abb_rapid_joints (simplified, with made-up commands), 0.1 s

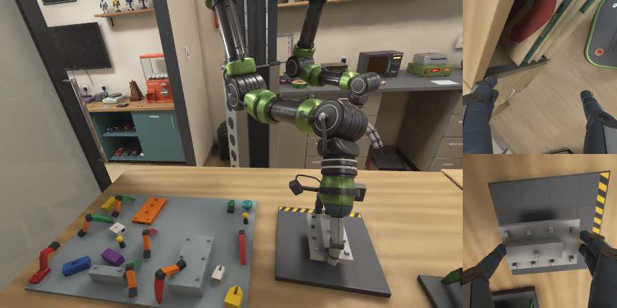R joints -1 16 82 -26 -68 -138, 616 -256 918, -2 1 -100, -78 62 2, 112, tips 0 -60 146, 12 69 146, -12 69 147. L joints 0 -25 117 0 -107 0, 330 221 868, 42 0 -91, -91 0 -42, 126, tips 0 75 145, 12 -74 147, -12 -74 147. Torso joints 743. Base. Camera 841 -559 1312, -80 35 -48, 44 89 -8
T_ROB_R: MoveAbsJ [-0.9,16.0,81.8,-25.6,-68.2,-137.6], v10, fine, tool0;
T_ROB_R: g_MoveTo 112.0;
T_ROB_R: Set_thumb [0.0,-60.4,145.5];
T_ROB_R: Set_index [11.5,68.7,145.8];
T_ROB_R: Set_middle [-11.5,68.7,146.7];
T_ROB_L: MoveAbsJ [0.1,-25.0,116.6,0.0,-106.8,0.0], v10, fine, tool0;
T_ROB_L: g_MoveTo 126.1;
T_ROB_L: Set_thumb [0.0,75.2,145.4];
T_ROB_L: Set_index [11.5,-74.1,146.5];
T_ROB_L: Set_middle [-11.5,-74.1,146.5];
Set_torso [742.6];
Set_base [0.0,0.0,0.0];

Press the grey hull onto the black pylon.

T_ROB_R: MoveAbsJ [-0.9,15.8,81.9,-25.6,-68.1,-137.4], v10, fine, tool0;
T_ROB_R: g_MoveTo 97.2;
T_ROB_R: Set_thumb [0.0,-17.5,142.5];
T_ROB_R: Set_index [11.5,30.5,148.7];
T_ROB_R: Set_middle [-11.5,32.9,150.5];
Set_base [-0.2,-0.1,0.0];
